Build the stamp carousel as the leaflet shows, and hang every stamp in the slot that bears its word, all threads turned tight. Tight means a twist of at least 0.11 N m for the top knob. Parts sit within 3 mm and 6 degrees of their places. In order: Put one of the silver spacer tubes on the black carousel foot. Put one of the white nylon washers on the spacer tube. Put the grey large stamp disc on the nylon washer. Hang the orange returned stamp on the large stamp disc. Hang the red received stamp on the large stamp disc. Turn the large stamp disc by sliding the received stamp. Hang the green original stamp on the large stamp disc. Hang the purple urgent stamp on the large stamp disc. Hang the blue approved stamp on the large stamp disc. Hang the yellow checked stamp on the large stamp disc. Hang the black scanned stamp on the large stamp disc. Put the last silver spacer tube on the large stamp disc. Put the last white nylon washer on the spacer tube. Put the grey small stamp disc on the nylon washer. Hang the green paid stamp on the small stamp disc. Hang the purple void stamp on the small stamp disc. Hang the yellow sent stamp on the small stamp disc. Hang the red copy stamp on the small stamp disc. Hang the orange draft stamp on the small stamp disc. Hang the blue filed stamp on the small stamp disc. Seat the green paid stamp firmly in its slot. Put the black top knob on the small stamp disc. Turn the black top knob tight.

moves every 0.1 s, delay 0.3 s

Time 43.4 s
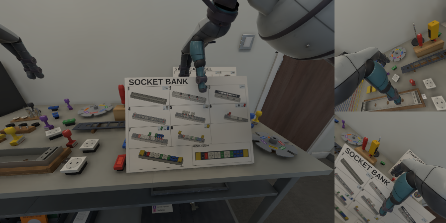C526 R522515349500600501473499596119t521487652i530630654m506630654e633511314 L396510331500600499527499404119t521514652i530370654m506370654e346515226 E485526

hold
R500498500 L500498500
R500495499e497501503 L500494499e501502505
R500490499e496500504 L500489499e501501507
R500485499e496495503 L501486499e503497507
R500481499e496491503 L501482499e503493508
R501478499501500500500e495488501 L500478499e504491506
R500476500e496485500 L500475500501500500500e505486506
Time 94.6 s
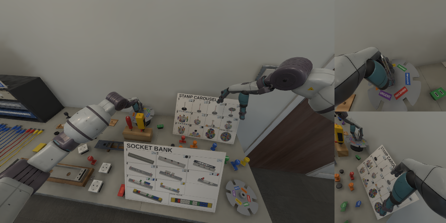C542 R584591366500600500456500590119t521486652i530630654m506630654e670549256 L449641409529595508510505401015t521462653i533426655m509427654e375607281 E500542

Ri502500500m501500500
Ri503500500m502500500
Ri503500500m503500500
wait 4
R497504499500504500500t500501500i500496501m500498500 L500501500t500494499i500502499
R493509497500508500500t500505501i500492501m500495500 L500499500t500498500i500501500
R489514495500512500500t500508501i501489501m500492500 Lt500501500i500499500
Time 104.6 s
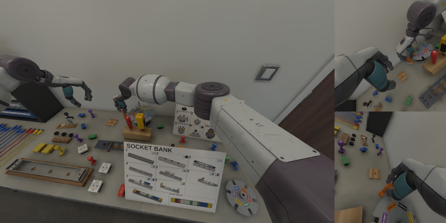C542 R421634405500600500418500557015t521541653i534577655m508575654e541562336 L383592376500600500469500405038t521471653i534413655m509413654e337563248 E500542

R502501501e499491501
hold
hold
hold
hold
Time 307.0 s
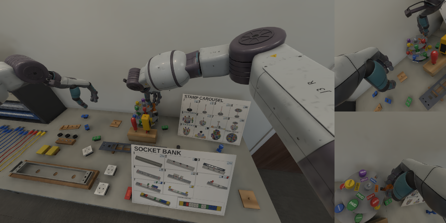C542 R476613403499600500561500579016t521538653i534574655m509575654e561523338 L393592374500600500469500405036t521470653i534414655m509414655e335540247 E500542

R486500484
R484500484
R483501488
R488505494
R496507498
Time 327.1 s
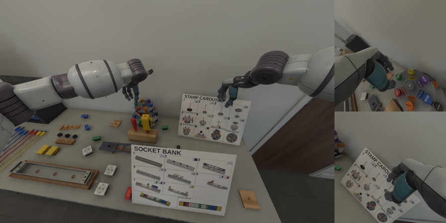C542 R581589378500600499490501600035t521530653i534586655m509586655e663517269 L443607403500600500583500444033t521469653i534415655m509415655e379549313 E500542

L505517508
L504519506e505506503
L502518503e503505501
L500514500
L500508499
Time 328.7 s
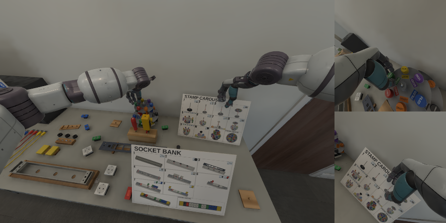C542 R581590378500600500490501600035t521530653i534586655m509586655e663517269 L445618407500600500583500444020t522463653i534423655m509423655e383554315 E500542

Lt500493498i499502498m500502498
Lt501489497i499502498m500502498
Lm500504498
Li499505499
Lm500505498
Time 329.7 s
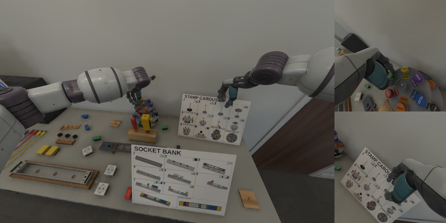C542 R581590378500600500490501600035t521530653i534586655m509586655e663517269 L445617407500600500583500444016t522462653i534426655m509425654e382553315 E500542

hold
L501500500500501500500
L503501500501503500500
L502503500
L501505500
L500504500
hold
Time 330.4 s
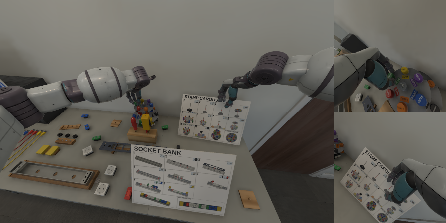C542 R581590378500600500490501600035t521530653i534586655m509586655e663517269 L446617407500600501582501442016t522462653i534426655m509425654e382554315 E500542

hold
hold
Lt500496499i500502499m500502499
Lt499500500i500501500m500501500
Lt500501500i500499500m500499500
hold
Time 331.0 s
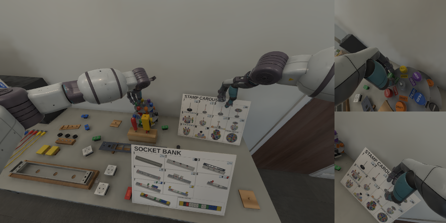C542 R581590378500600500490500600035t521530653i534586655m509586655e663517270 L446618407500600501582501442016t522462653i534426655m509425654e382554315 E500542

Lt500501500i500498500m500499500
Lm500498500
Lt500505500i500494500m500494500
Lt500509500i500490500m500490500
Lt500510500i500488500m500489500
Lt500506500i500492500m500493500
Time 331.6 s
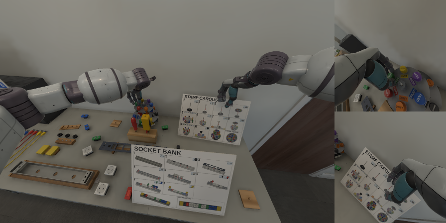C542 R581590378500600500490501600035t521530653i534586655m509586655e663517270 L446618407500600501582501442021t521464653i534423655m509422655e382554315 E500542

Lt500501500
hold
L500495500
L499486501
L500476500500502500500e497487500
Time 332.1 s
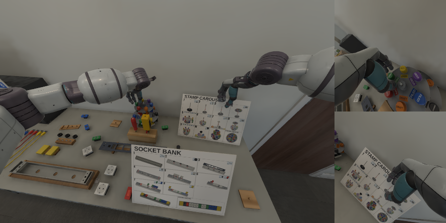C542 R581590378500600500490500600035t521530653i534586655m509586655e663517269 L446618407500600501582501442041t521473653i534411655m509411655e382554315 E500542

L504469497500506500500e494483498
L512472492500511500500e493486497
L520483485500515500500e493491496
L525494481499518500500e493496495
L528497481500519500500e495498496
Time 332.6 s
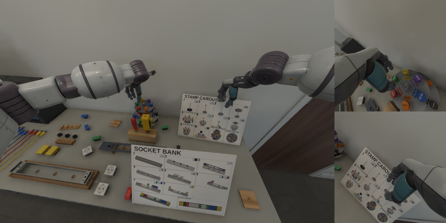C542 R581589378500600500490500600035t521530653i534586655m509586655e663517269 L448605405500600501576501435041t521473653i534411655m509411655e380548314 E500542

L529499480500519500500e496499497
L529501479499519500500e496500497
L529499480499518499500e497500498
L529499479500518499500e498500498
L529501479500519500500e498500499
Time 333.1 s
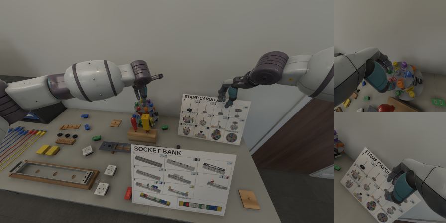C542 R581590378500600499490501600035t521530653i534586655m509586655e663517269 L464604395499600501549501413041t521473653i534411655m509411655e378547312 E500542

L529500480500519500500e500500500
L530501479499519499500e500501500
L530499480499519499500
L529500479499519499500
L530500479500518499500
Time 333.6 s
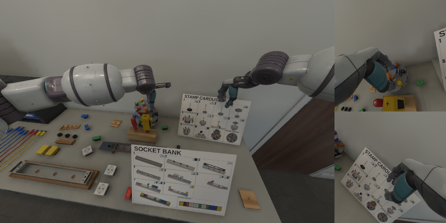C542 R581589378500600500490500600035t521530653i534586655m509586655e663517269 L480604384499600501515501401041t521473653i534411655m509411655e377546312 E500542

L529500480500518499500e504499503
L529500480499519500500
L529499480499519500500
L530500479500519499500
L529501479500518499500
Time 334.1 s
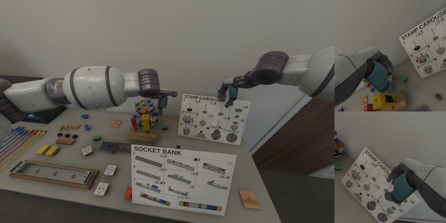C542 R581589378500600499490501600035t521530653i534586655m509586655e663517269 L496604373499600501480500402041t521473653i534411655m509411655e380546314 E500542

L528502480499518499500e509499506
L527504481499519500500e509498506
L526507482500519500500e510502506
L524512483500518499500e509506505
L523515484499518499500
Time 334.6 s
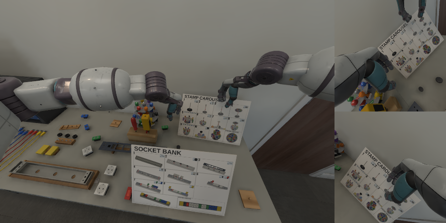C542 R581589378500600500490501600035t521530653i534586655m509586655e663517269 L512604362499600501446500416041t521473653i534411655m509411655e385547317 E500542

L521518486499519500500
L519521487499519500500
L518525488499519499500
L516528489500518499500
L515530490500518500500e511511504
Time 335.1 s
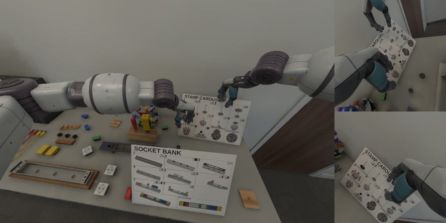C542 R581589378500600500490500600035t521530653i534586655m509586655e663517269 L525613353499600500420499440041t521473653i534411655m509411655e391550320 E500542

L515532489499519500500e513509505
L515531490500519499500e514511505
R501501500 L515532490500518500500
L515531490500518500500
L515530489499518500500
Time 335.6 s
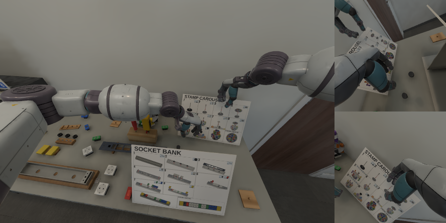C542 R581590378500600499490501600035t521530653i534586655m509586655e663517270 L534629348500600500404500472041t521473653i534411655m509411655e397557323 E500542

L514530490499518500500
L514529490500518500500
L512526492500515500500e519514504
L510519494500511500500
L506511496500507500500
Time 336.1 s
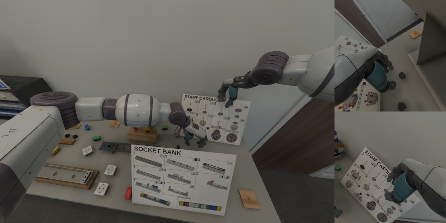C542 R581590378500600500490501600035t521530653i534586655m509586655e663517269 L542646342499600500400499506041t521473653i534411655m509411655e408566326 E500542

hold
hold
L500500500
hold
hold
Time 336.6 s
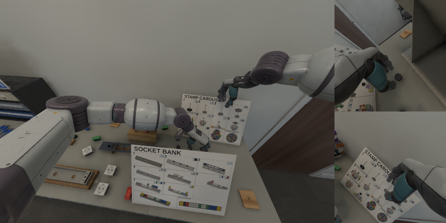C542 R581589378500600500490500600035t521530653i534586655m509586655e663517269 L545651340499600500402499518041t521473653i534411655m509411655e413569327 E500542

R500500500
L499504496500501499500
L496511489
L496517488
L498520494
L499516499
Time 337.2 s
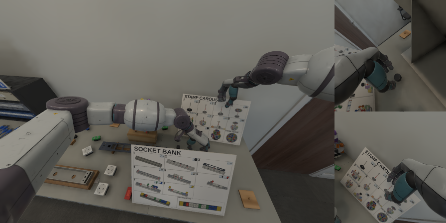C542 R581589378500600500490501600035t521530653i534586655m509586655e663517269 L544654338500600500402500518041t521473653i534411655m509411655e412571326 E500542

L500508500
hold
hold
hold
Lt500496500i500505500m500504500
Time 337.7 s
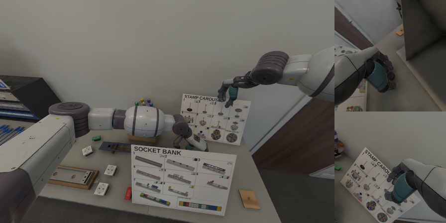C542 R581589378500600500490500600035t521530653i534586655m509586655e663517269 L544660336500600500402500518041t521473653i534411655m509411655e412575325 E500542

Lt500495500i500506500m500506500
Lt500495500i500506500
Lt500496500i500506500m500506500
Lt500496500i500506500m500506500
Lt500496500i500506500m500506500
Lt500496500i500507500m500506500
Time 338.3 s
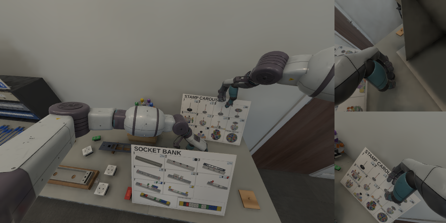C542 R581589378500600500490501600035t521530653i534586655m509586655e663517269 L544660336500600500402500518030t521468653i534417655m509417655e412575325 E500542

Lt500501500i500502500m500506500
Lt500498499i499502499m500501499
Lt501493498i499503498m500501498
Lt501489498i499504499m500501498
Lt501492499i500503499
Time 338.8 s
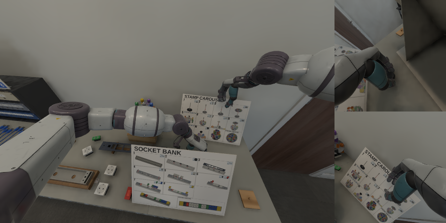C542 R581589378500600500490500600035t521530653i534586655m509586655e663517269 L544660336500600500402500518022t521467654i534424655m509424655e412574325 E500542

hold
Li499504499m500503499
L500494500e500494502
L500484500e498488503
L498474502500498500500i499505499e494484502
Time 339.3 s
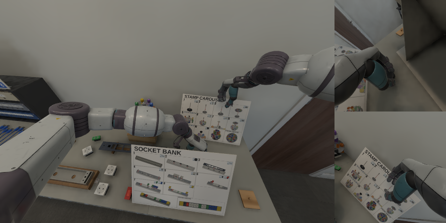C542 R581589378500600500490500600035t521530653i534586655m509586655e663517269 L544660336500600500402500518021t522464653i534423655m509423654e412574325 E500542

L494468504499495500500t500493498e489481501
L488463509500491500500e482477500
L483459513500486500500t501492498e477474497
L480456517500483500500m499504499e475472495
L479454517500483500500t501491498i499505498e474472493
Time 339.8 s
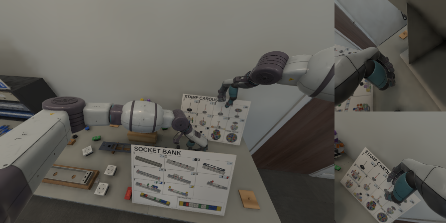C542 R581590378500600500490500600035t521530653i534586655m509586655e663517269 L542648338500600500401500513021t521464653i534423655m509423654e407565326 E500542

L479456516499483500500e476475492
L480455518499482500500e477474492
L478458519500482500500e480474492
L476462520500482500500
L473467523500482500500
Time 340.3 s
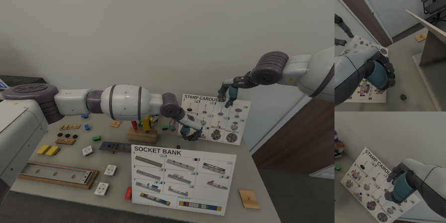C542 R581590378500600500490500600035t521530653i534586655m509586655e664517269 L531624347501600500402501481020t521464653i533424655m509423654e393551322 E500542

L469475525500483501500
L466483529500483501500
L463490532500482500500e478492485
L461496533500482500500e480494485
L461498533501482500500e482497486
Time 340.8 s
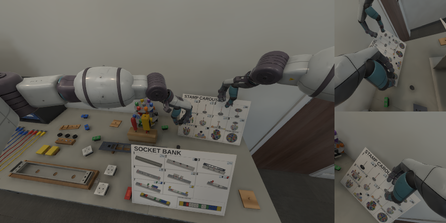C542 R581589378500600500490500600035t521530653i534586655m509586655e664517269 L516606359500600500414500449020t521464653i533424655m509423654e381542315 E500542

L460500534501483501500e485500488
L460501534500483501500e486500489
L461500534500482500500e488499490
L460500534501482500500e490499491
L460500534501483501500
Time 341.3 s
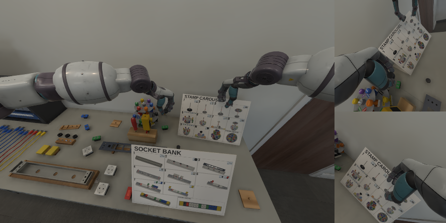C542 R581590378500600500490500600035t521530653i534586655m509586655e664517269 L494604377500600500436500424020t521464653i533424655m509423654e372541308 E500542

L460500534501483501500
L461500533500483501500
L462500532500483501500e497498497
L468500528501485500500e499497499
L476499521501489500500
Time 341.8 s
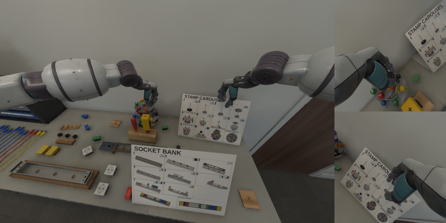C542 R581589378500600500490500600035t521530653i534586655m509586655e664517269 L471604395501600500464500407020t521464653i533424655m509423654e367541303 E500542

L486501512501494501500
L495500505
L499500501
hold
hold
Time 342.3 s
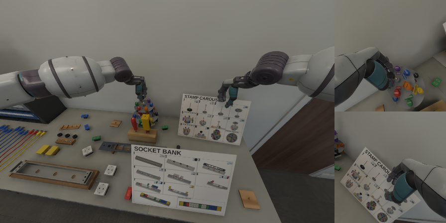C542 R581589378500600500490500600035t521530653i534586655m509586655e664517269 L458604406501600500484500401020t521464653i533424655m509423654e367541303 E500542

hold
L503505500
L506509500
L505509501
L502506501
L500504501
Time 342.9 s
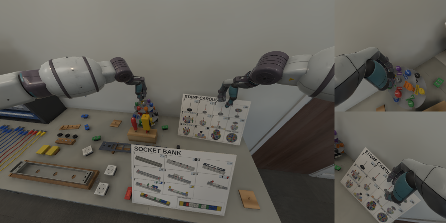C542 R581589378500600500490500600035t521530653i534586655m509586655e664517269 L458605406500600500484500401020t521464653i533424655m509423654e368542304 E500542

L500502501
hold
L501502500
L502502500
L502502499
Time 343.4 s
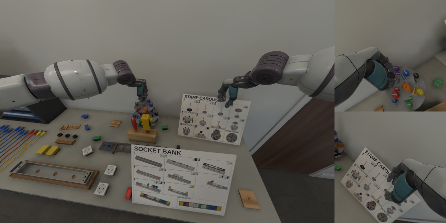C542 R581589378500600500490500600035t521530653i534586655m509586655e663517270 L459607407500600500484500401020t521464653i533424655m509423654e368542304 E500542

L501502498
L500502498
L499502498
L498502499
hold
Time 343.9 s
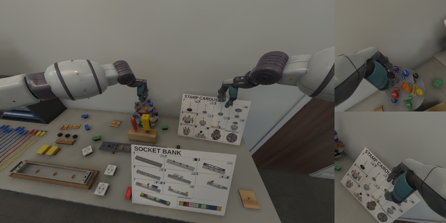C542 R581589378500600500490501600035t521530653i534586655m509586655e663517269 L460607406500600501484501401020t521464653i533424655m509423654e368543304 E500542

L498500500
L498500501
hold
L499500502
L500500502
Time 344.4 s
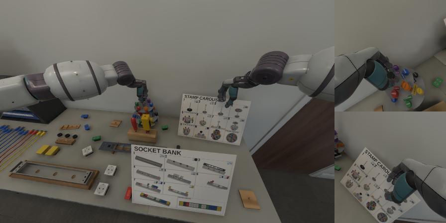C542 R581589378500600500490501600035t521530653i534586655m509586655e663517269 L459608406500600500484500401020t521464653i533424655m509423655e368543304 E500542

L501500502
hold
L501501500
L501501499
L501503499
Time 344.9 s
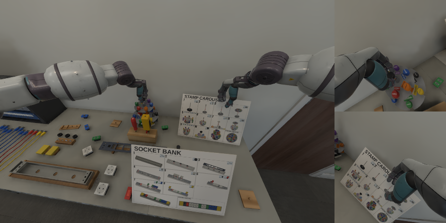C542 R581589378500600500490500600035t521530653i534586655m509586655e663517269 L459608407500600500484500401020t521464653i533424655m508424655e368543304 E500542

L500504500
hold
hold
hold
hold
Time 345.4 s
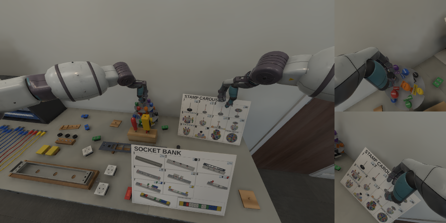C542 R581589378500600500490500600035t521530653i534586655m509586655e663517269 L459609406500600500484500401020t521464653i533424655m508424654e368544304 E500542

hold
L500500500500510500500e497497497
L500501500500522500500
L500501500500528500500e495492496
L499501500500530499500
L499500501500531499500
L499500501500531499500
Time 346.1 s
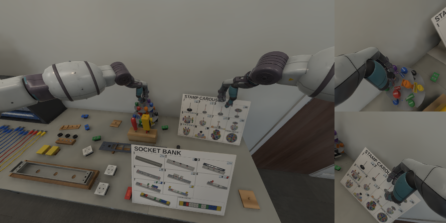C542 R581589378500600500490501600035t521530653i534586655m509586655e664517270 L459609406499600501458500409020t521464653i533424655m508424654e367542303 E500542

L499501501499531500500
L499501502499532500500e513528509
L500500502499535500500e520540513
L499501502499537500500
L499501502499533500500t498491498
